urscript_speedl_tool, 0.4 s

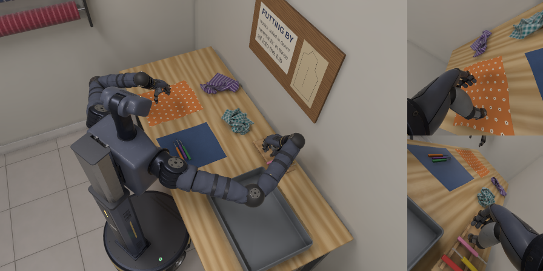R 334 1306 905, -1 100 1, -60 -1 80, 20, tips 15 29 124, 21 64 125, 4 65 125, -13 65 121, -28 67 109. L -210 1269 1238, 0 100 0, -63 0 -78, 70, tips 15 -4 125, 21 -89 125, 4 -89 125, -12 -90 122, -28 -92 108. Base. Camera 1414, 1 79 61, 100 -1 0

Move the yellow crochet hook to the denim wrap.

speedl(in_tool([-0.095, -0.089, 0.008, 0.02, 0.01, 0.46]), a=5) # right
rq_move(201) # right
set_thumb([0.000, 0.000, 0.000]) # right
set_index([0.000, 0.000, 0.000]) # right
set_middle([0.000, 0.000, 0.000]) # right
set_ring([0.000, 0.000, 0.000]) # right
set_little([0.000, 0.000, 0.000]) # right
speedl(in_tool([0.000, 0.000, 0.000, 0.00, 0.00, 0.00]), a=5) # left
rq_move(70) # left
set_thumb([0.000, 0.000, 0.000]) # left
set_index([0.000, 0.000, 0.000]) # left
set_middle([0.000, 0.000, 0.000]) # left
set_ring([0.000, 0.000, 0.000]) # left
set_little([0.000, 0.000, 0.000]) # left
set_base([0.000, 0.000, 0.000])
